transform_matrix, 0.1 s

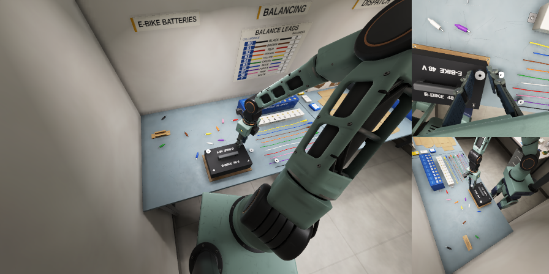R 413 -8 104, 0 0 -100, 73 -68 1, 33. Base. Camera -9 142 754, 56 6 -83, 10 -99 0
matrix: 0.683 0.730 0.004 0.413 0.730 -0.683 -0.005 -0.008 -0.001 0.006 -1.000 0.104; gripper: 0.033
base: 0.000 0.000 0.000

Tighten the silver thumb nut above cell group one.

matrix: 0.243 0.970 0.006 0.412 0.970 -0.243 -0.002 -0.007 -0.001 0.006 -1.000 0.104
